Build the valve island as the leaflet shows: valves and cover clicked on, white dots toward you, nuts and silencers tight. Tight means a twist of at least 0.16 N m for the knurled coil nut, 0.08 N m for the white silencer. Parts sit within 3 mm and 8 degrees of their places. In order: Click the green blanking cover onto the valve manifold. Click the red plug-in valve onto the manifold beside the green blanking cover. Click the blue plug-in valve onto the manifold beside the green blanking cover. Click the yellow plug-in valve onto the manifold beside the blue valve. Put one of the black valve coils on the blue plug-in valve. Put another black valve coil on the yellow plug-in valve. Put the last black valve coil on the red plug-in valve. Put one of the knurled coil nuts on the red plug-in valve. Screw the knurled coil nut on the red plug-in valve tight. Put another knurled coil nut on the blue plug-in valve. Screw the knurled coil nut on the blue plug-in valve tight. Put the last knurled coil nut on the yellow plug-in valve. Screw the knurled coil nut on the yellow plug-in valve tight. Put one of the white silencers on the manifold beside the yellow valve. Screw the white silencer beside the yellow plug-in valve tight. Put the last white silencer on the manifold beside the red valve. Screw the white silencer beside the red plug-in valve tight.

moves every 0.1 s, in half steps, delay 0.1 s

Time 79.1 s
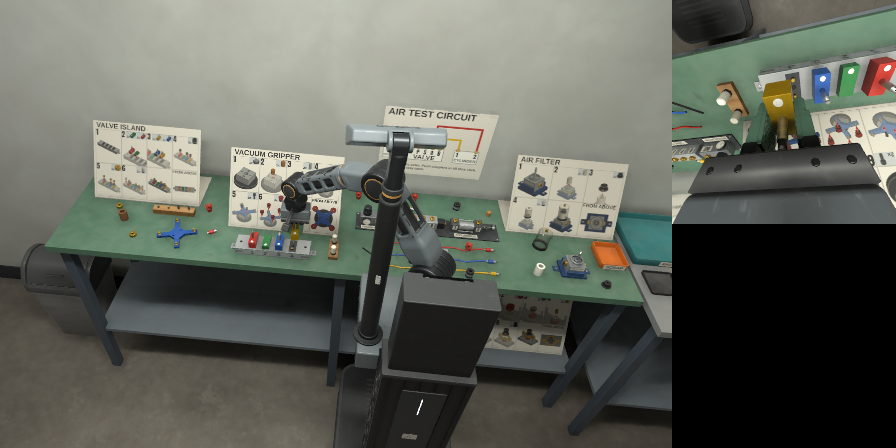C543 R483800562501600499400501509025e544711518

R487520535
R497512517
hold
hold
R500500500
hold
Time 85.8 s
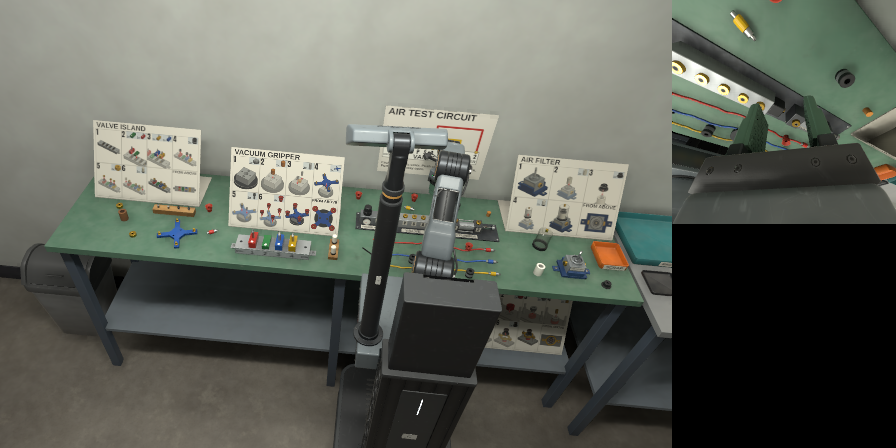C543 R625800621500600499583500555046e604721547

R598526538501548499500
R587548532501548499500
R566566525500544500500
R538570516500536500500
R515556507501526499500
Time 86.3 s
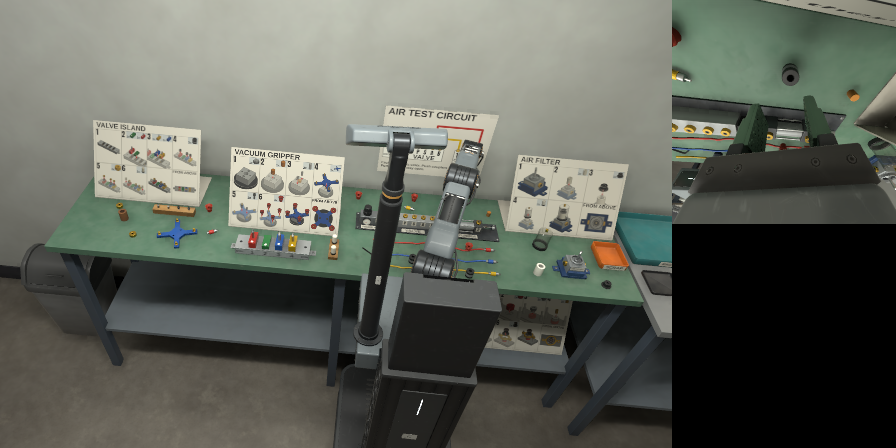C543 R647811629500600499599501516046e615740555

R503536503501516499500
R501520501501508499500
hold
hold
hold
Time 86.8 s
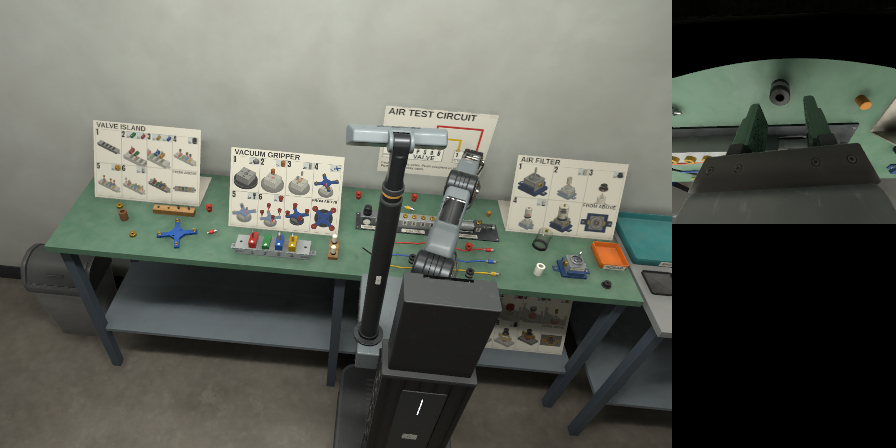C543 R648818630500600500600500505046e615743556

hold
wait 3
R497510503
R493520504
R493526504
R496526504
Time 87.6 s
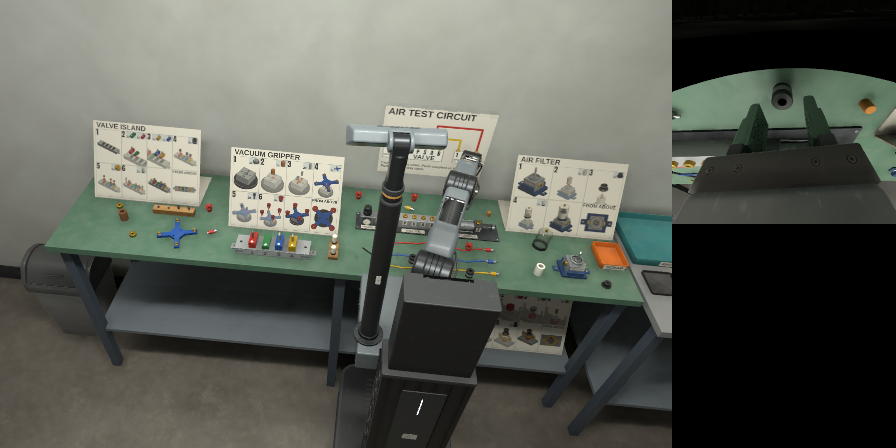C543 R647822630500600499600500506046e615745557

R497528503
R499532501
R500526500
R500516500
R500508500
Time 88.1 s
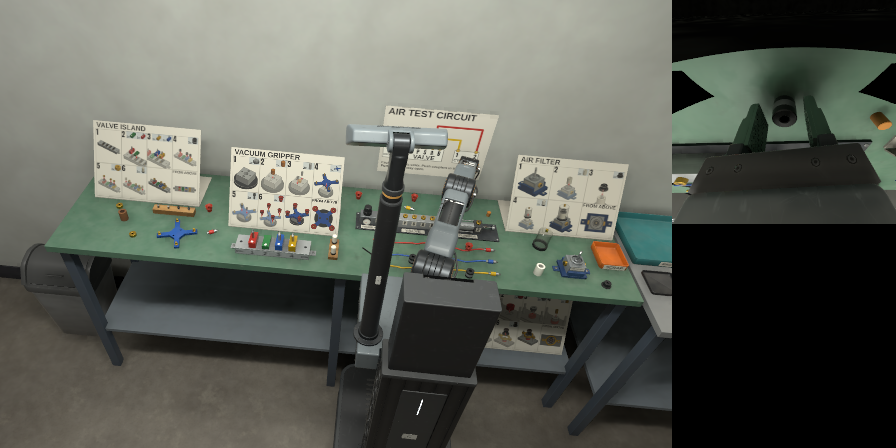C543 R647828631500600500600500506046e615749558

hold
hold
R500500500500500500472
hold
hold
hold
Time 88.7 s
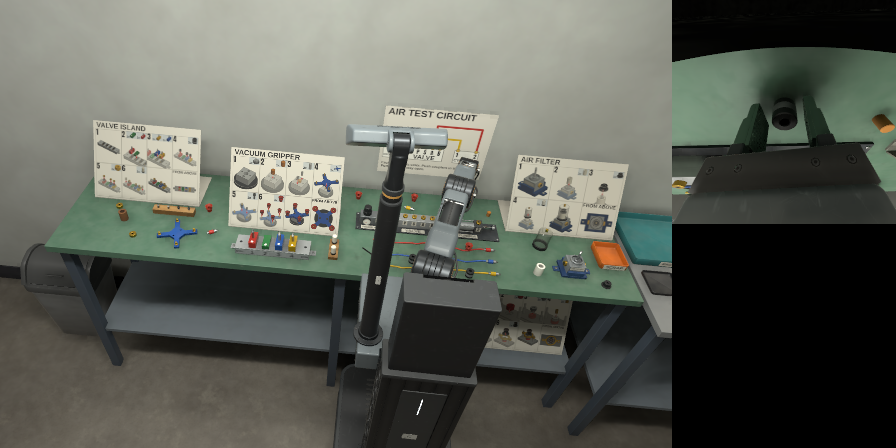C543 R647829631500600500600500506036e615749558

hold
hold
hold
hold
R501476499
R499448499
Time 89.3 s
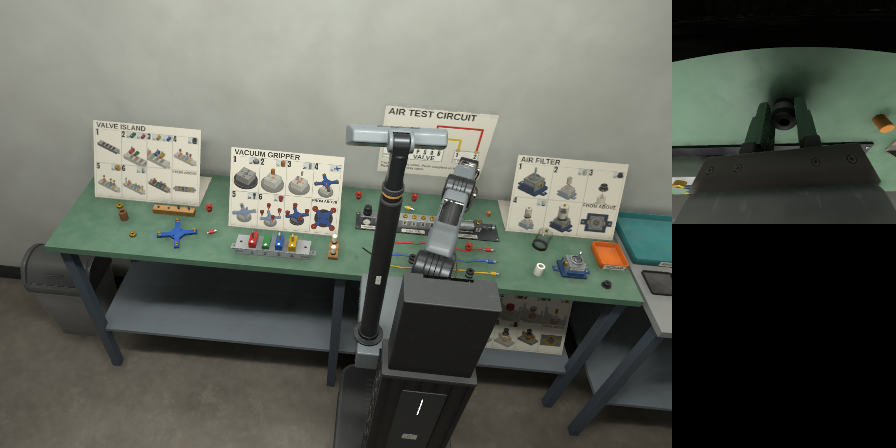C543 R647828631500600499600500506027e615748558

R496414499501502501500
R490396496
R472392488500504500500
R448404481
R421430473
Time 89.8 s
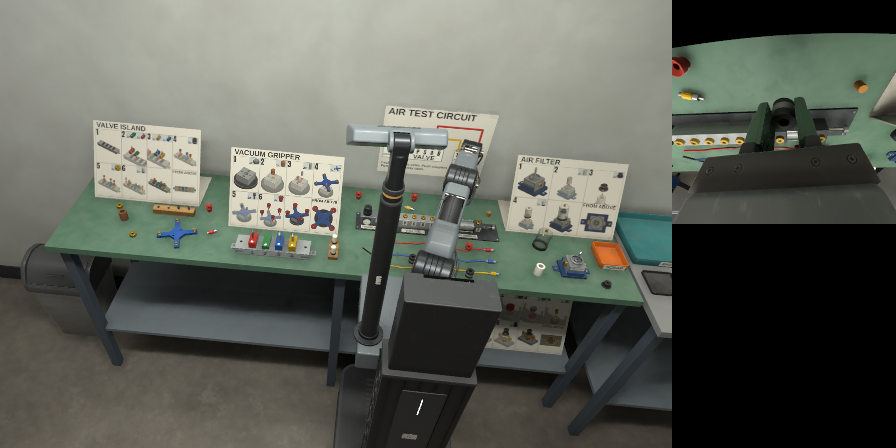C543 R641803628500600500600500503027e611731552

R403458466499502501500
R392482460
R389494460499504501500
R389500460
R389500460
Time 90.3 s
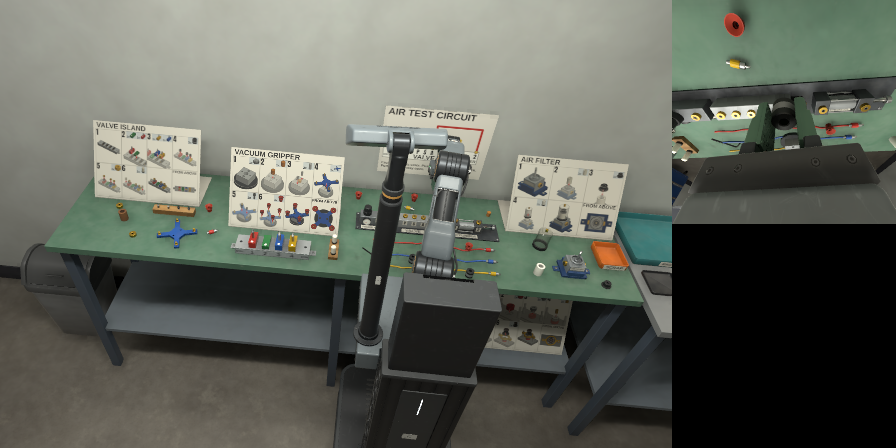C543 R617797620500600500600500501027e600717544

R389500460500502500500
R389500460
R390500462499504501500
R390498462
R389500460
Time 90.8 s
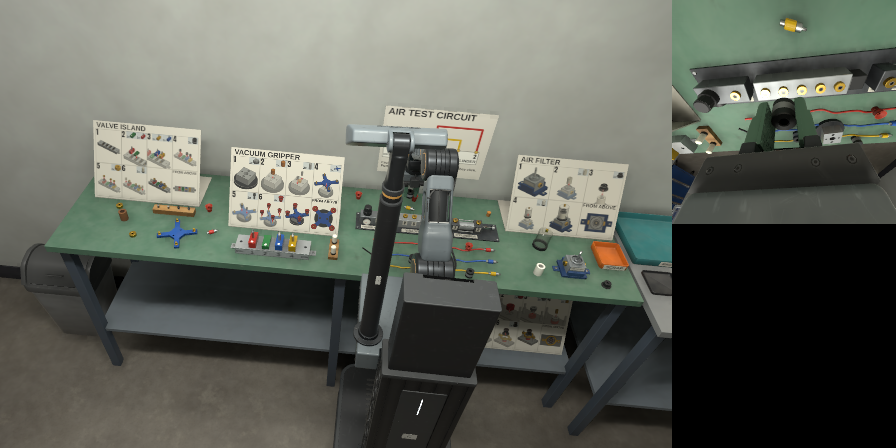C543 R585797608500600500600500499027e586706534

R387500461500502500500
R387500461
R389498460500502500500
R390498462500504503500
R390500462
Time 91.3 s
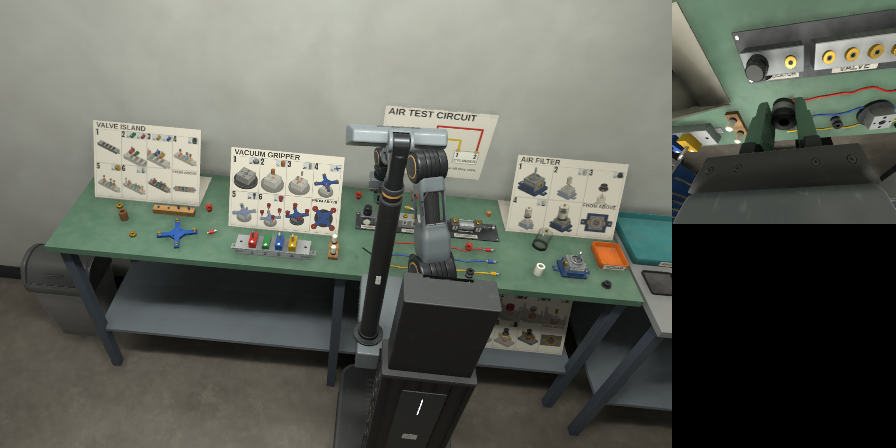C543 R556797598501600500600499497027e575703528

R390500462499502501500
R389498460500502500500
R387498461
R387500461500502500500
R390502462499504501500
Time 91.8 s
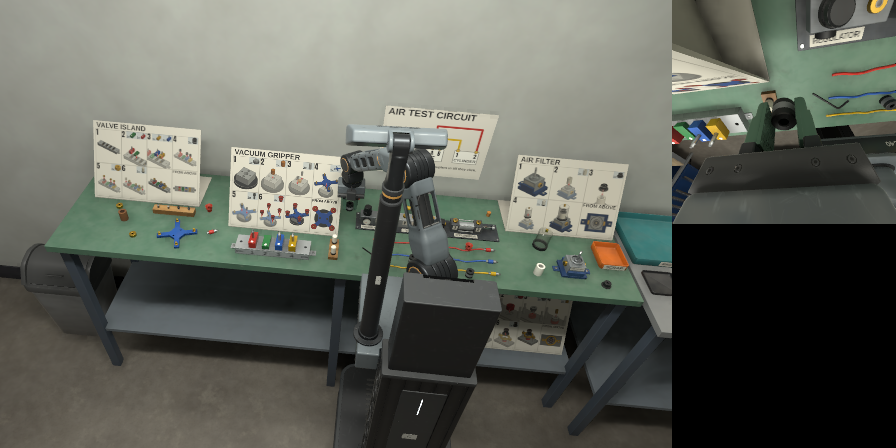C543 R530797589501600500600499495027e566704525

R390500462
R389500460
R389500460501502501500
R389500460
R390498462499502501500
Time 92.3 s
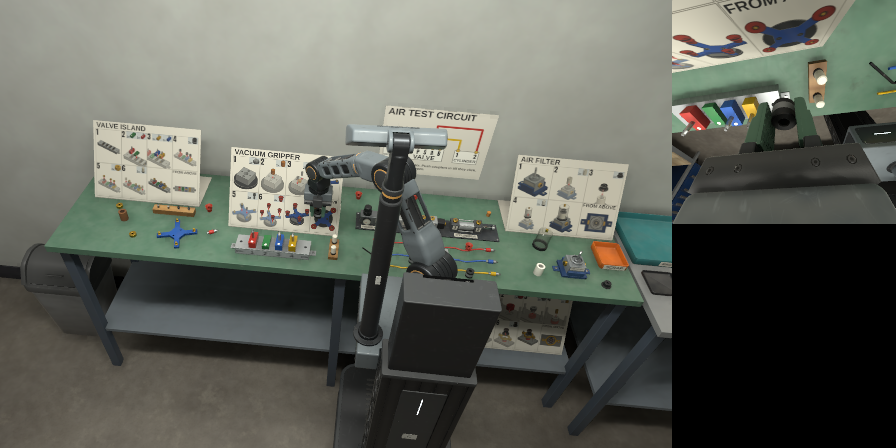C543 R498797577501600500600499492027e551709523

R390500462499502501500
R392500463500504500500
R407500467
R427502473
R454502484
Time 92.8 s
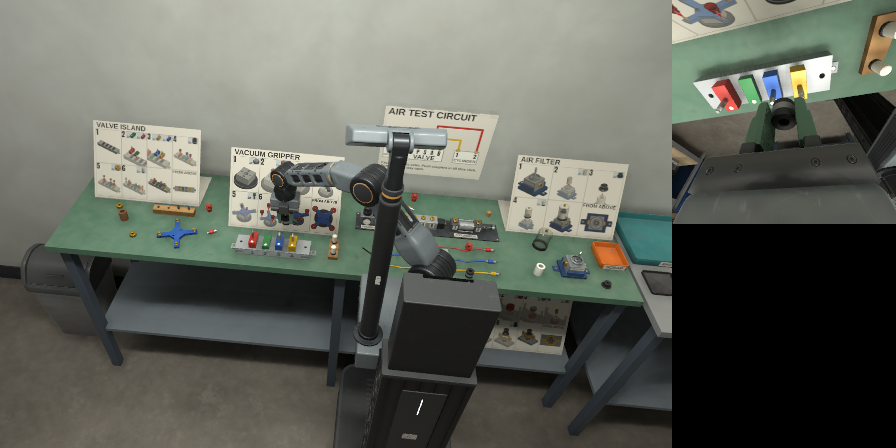C543 R472797568501600500600499490027e537719522

R473502490
R489502497
R496500499
hold
hold
hold
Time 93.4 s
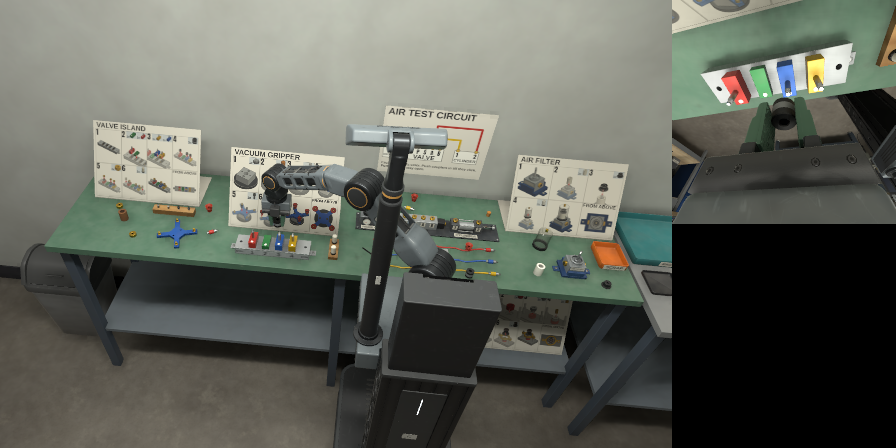C543 R469798567501600500600499490027e535721522

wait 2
R504508499
R507518496
R507522496499502501500
R506522497
R504520499500500500500
R501520499
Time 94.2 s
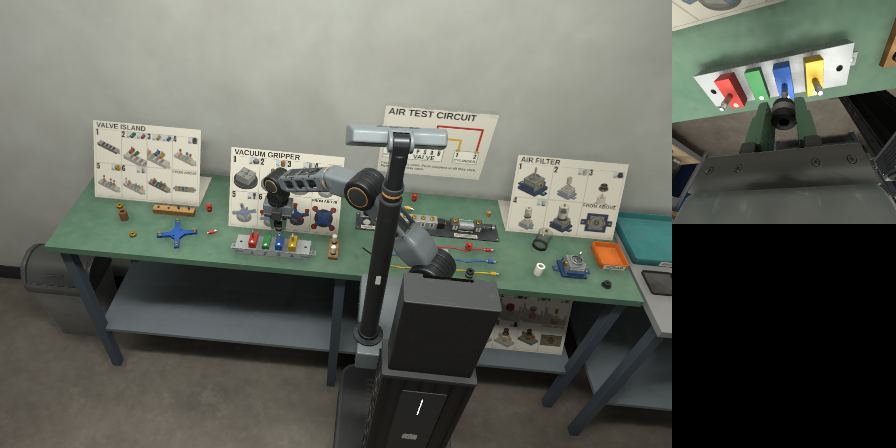C543 R470802566500600499599500489027e535722522

R499518499
R500518500
R500520500
R501522499
R500526500
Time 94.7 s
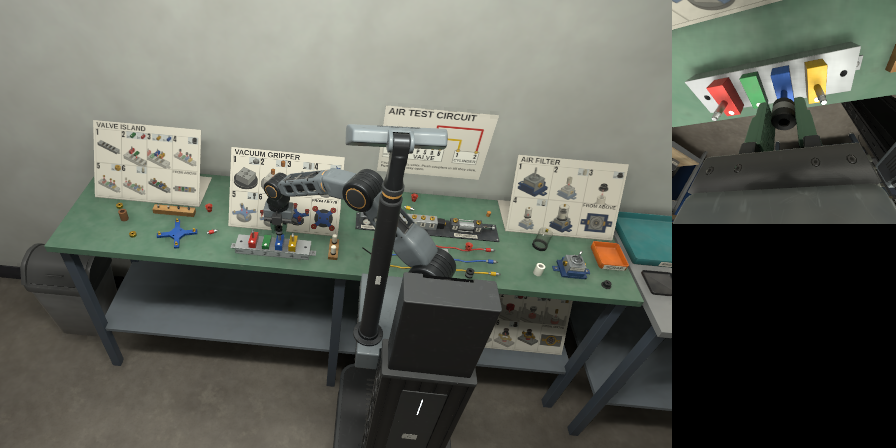C543 R470808566501600500599499490027e534723523

R500528500
R501526501
R501522501
R501514501
R501510501
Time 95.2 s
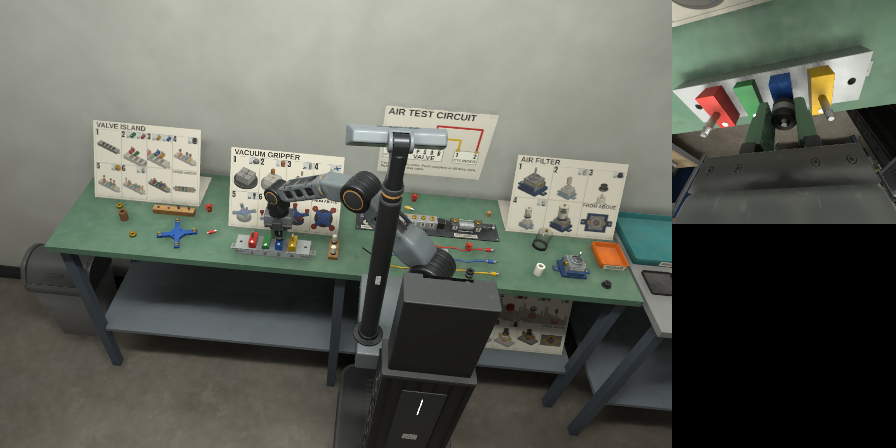C543 R470814566501600500599499490027e532726524

hold
hold
R500502500500500500514
R500502500500500500509
hold
hold
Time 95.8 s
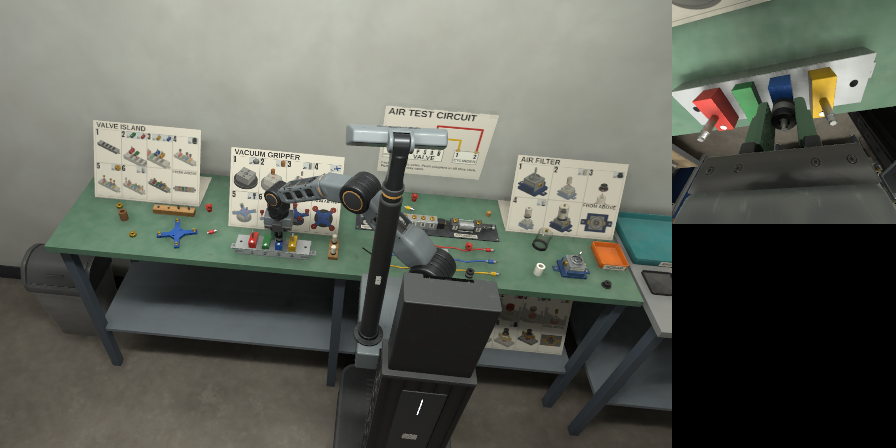C543 R470815566501600500599499490034e532726524

R500496500
R501476499
R508452500500504500510
R535436502500514500500
R566436505500524500500
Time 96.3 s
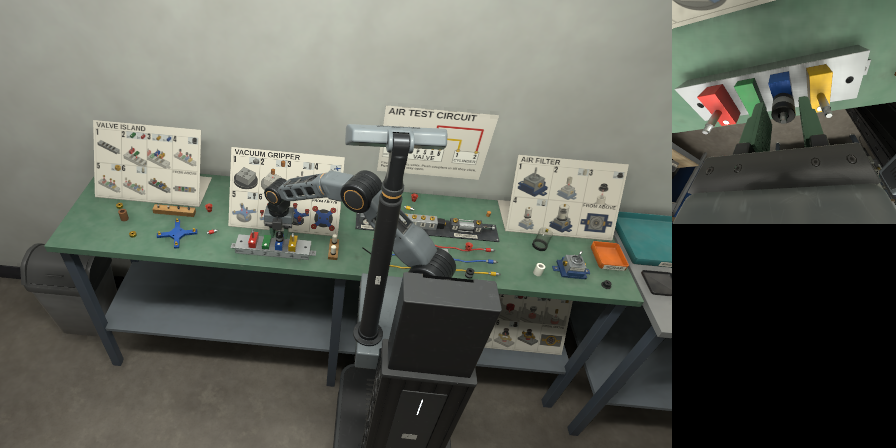C543 R471809566500600500599500488036e536721523

R595454506500530500500
R610476507500532500500
R616494507499532499500
R617498509499530499500
R617500509500530500500
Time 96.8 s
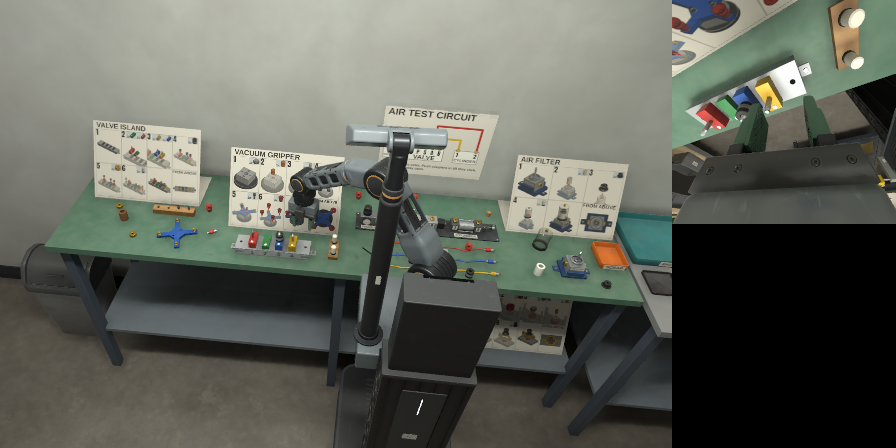C543 R494801567500600500593500464046e549708520

R617500506500530500500
R617500506499530499500
R616500507500530497500
R617502509501532499500
R617502506500532500500
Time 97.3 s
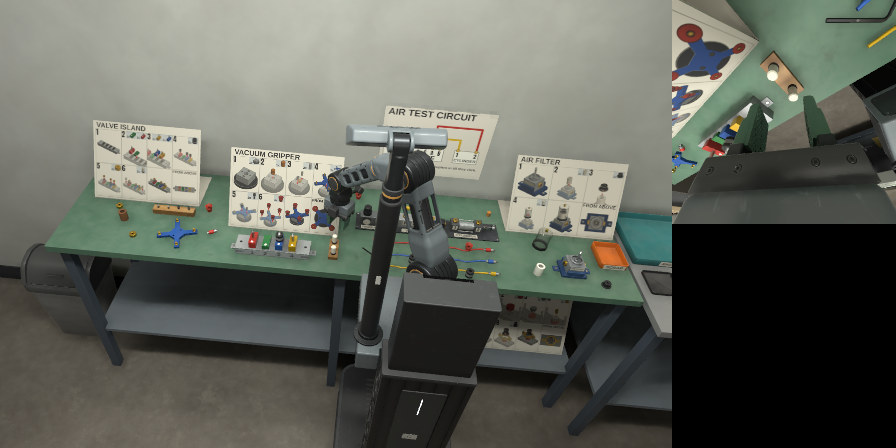C543 R527801569500600499578500438046e568698515

R617500503499530499500
R617500500500530497500
R617500498501530499500
R617500495500530500500
R619500491499530499500
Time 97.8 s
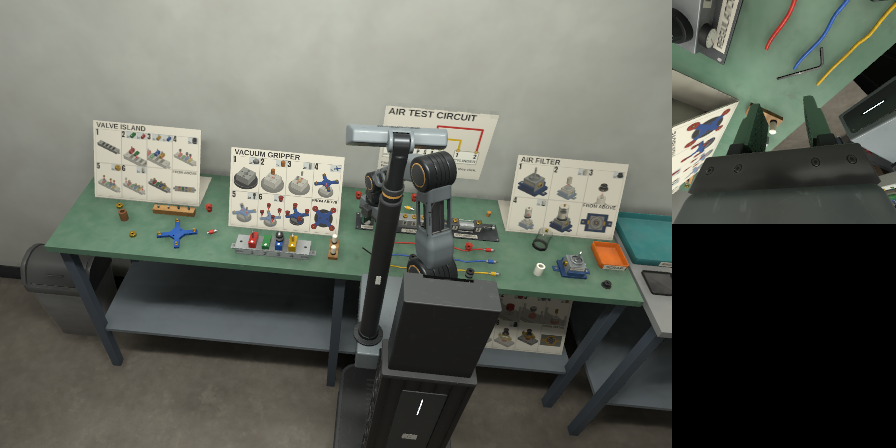C543 R558801569499600500558500419046e580694509

R618500486500530497500
R616500482500530497500
R615500478500530497500
R614502471499532499500
R612500464499532499500
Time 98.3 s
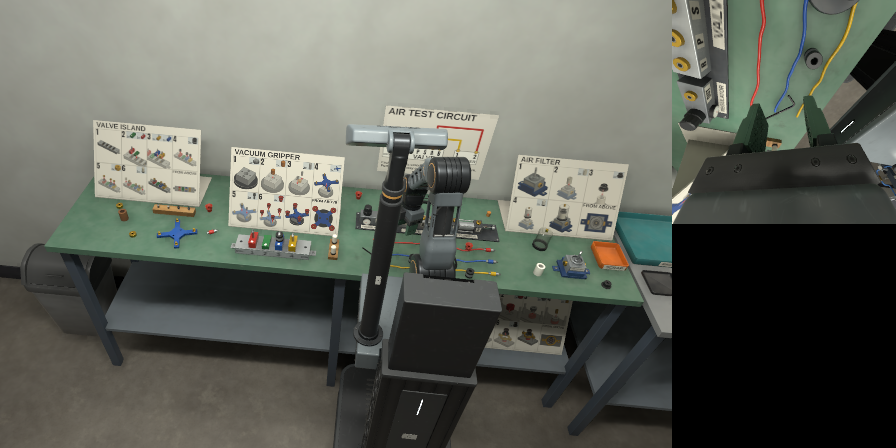C543 R588801564499600499534500406046e587693502

R610500458500530497500
R608500454500530497500
R607500449500530497500
R607500446499530499500
R604506444499530499500
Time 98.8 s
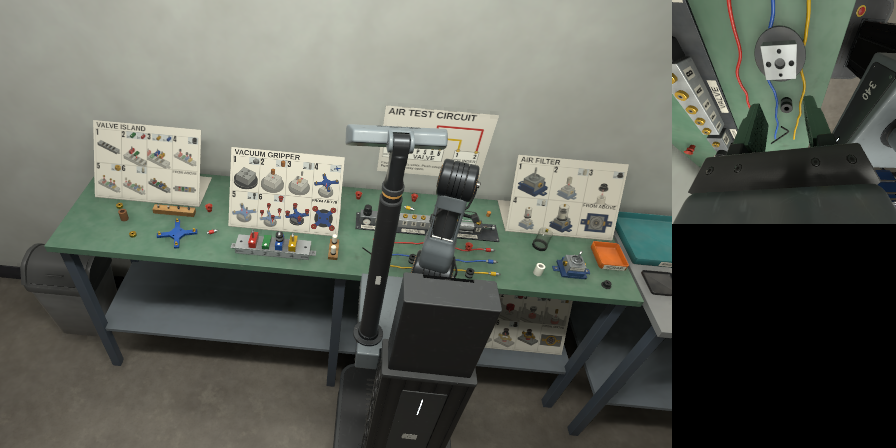C543 R613801554499600500509500400046e590692498

R601514444499530499500
R593536449500530497500
R581558457500530497500
R556568471499526499500
R531566484499520499500
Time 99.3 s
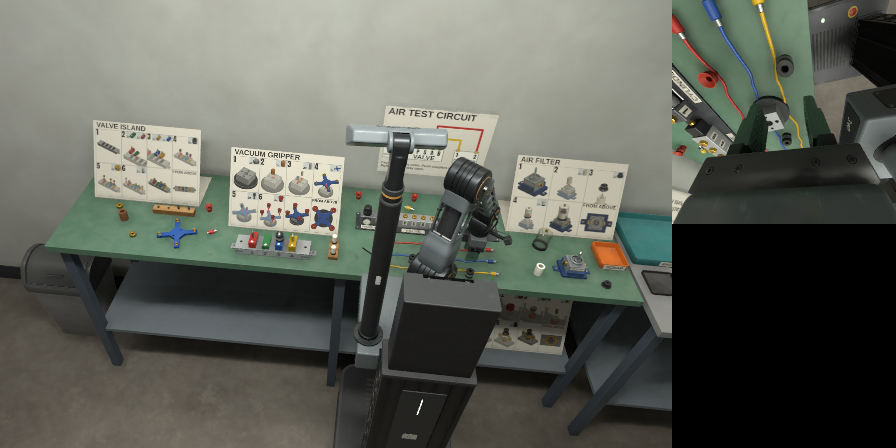C543 R638810539499600500479500402046e602695503

R513548493499514499500
R504530499499508499500
R501514501
hold
R500500500
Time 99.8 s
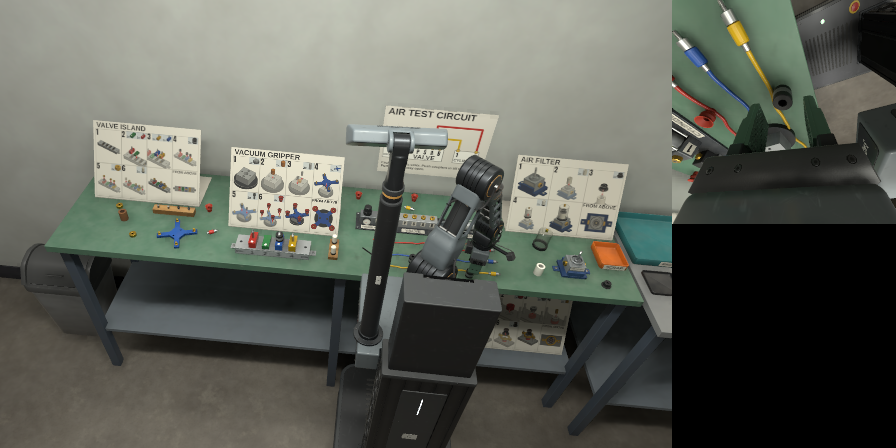C543 R641819538499600499471499404046e608697508

hold
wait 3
R497510503
R494520506
R494524506
R497524503
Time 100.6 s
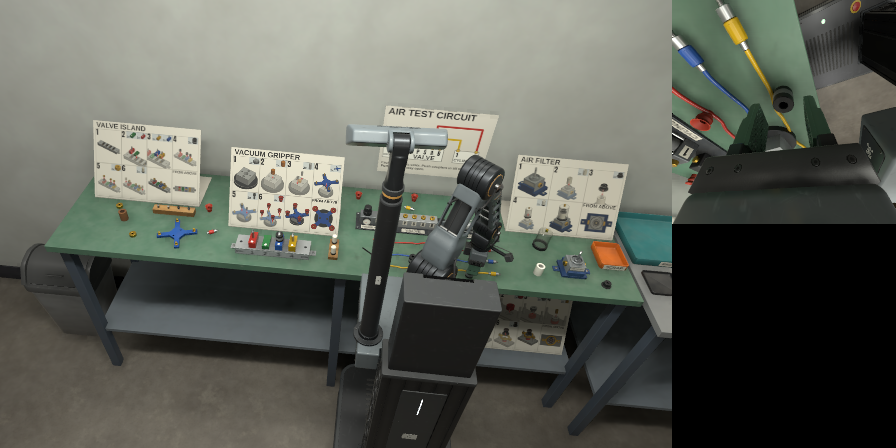C543 R640822539499600499471499404046e610698511

R499528501
R499530501
R500524500
R500516500
R500508500
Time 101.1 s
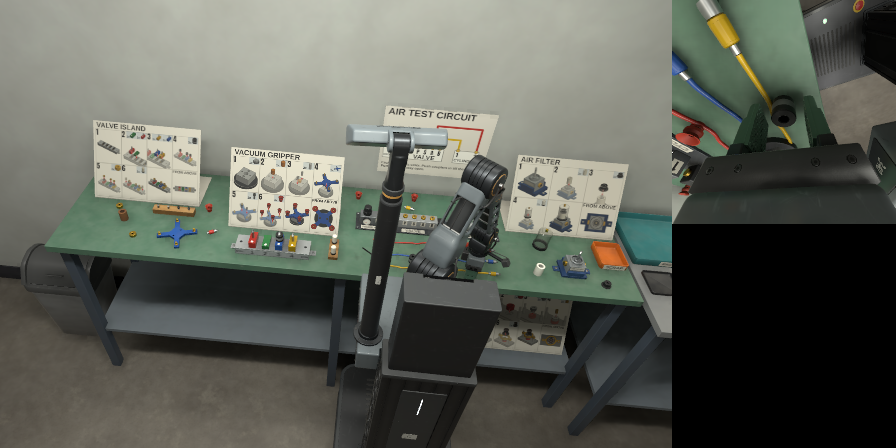C543 R640828539499600499471499404046e614702515

hold
hold
R500498500501500499472
hold
R500500500
hold
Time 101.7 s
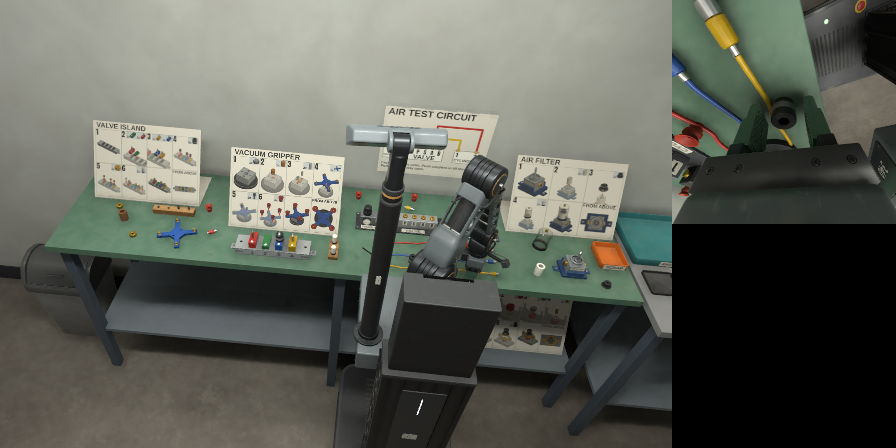C543 R640829539500600500471500404046e614702515

hold
hold
hold
hold
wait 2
R500476500
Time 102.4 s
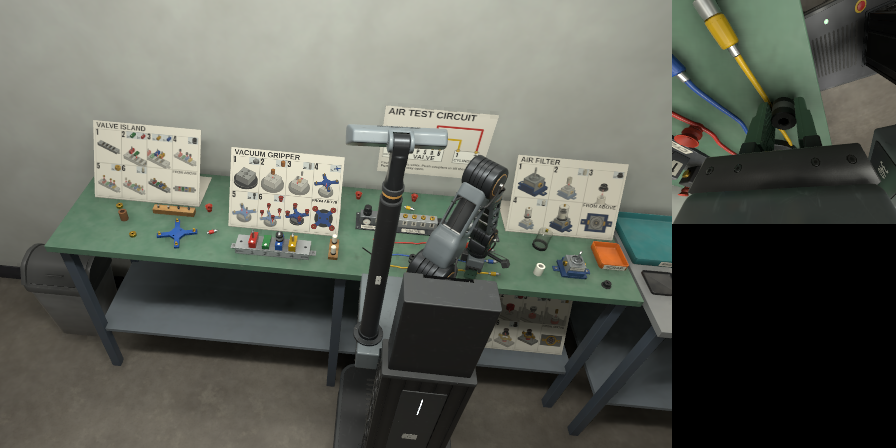C543 R640829539500600500471500404027e614702515

R500448500500496500500
R496416501500486500500
R491398506499476501500
R477394519499470501500
R460404536499470501500
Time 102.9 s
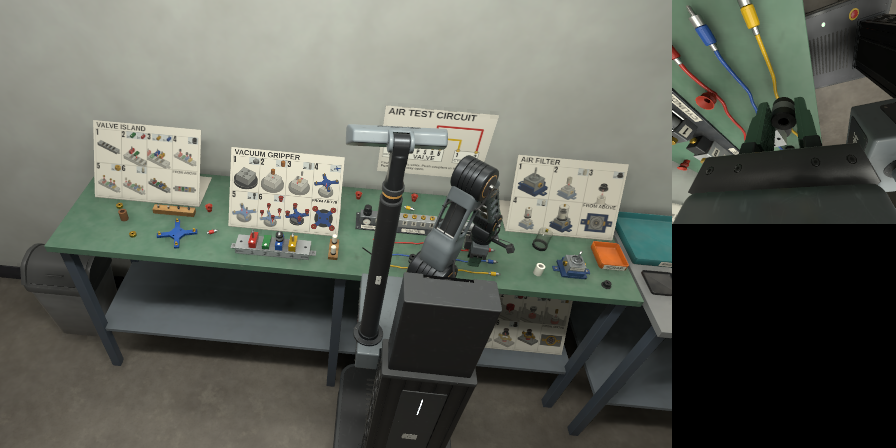C543 R638808541500600500485500401027e599694501

R438432557500470500500
R423458570500468500500
R414482578500468503500
R413494579500468503500
R411500578501470501500
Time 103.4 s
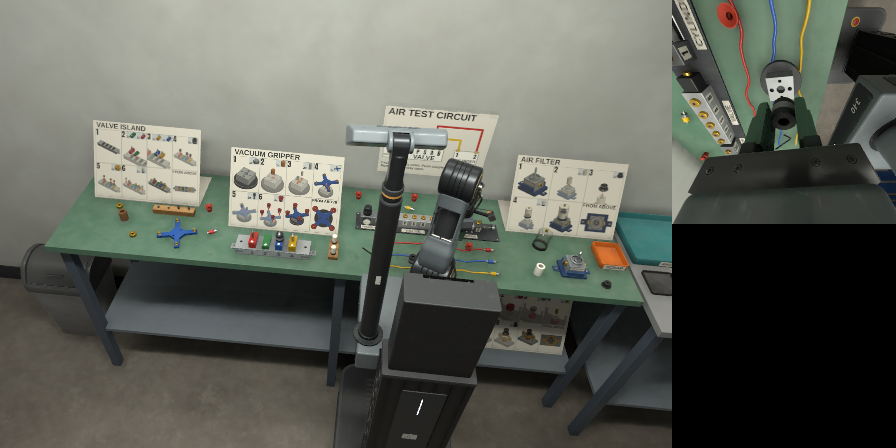C543 R619797558500600499513499401027e592692500

R408500578501470501500
R404500573501468501500
R403502569501468501500
R397502561501470501500
R392500552501470501500
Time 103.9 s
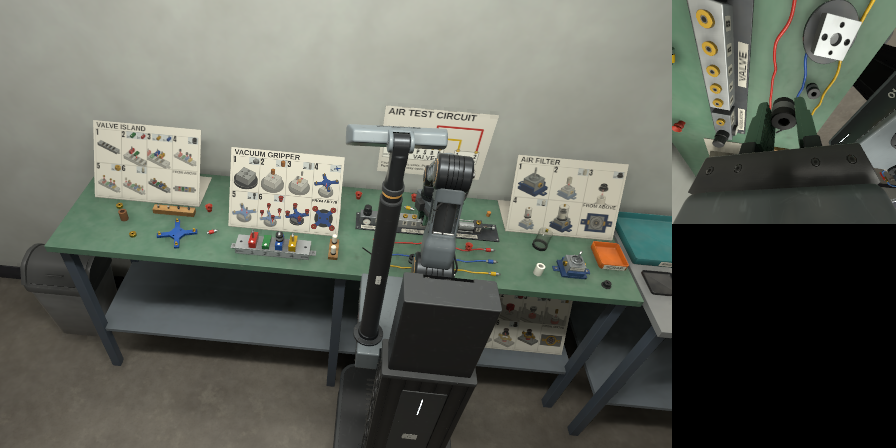C543 R594797576501600500539499408027e588695510

R388500542500468500500
R386500532499468501500
R384502521500470503500
R381502512501470501500
R380500502501468501500
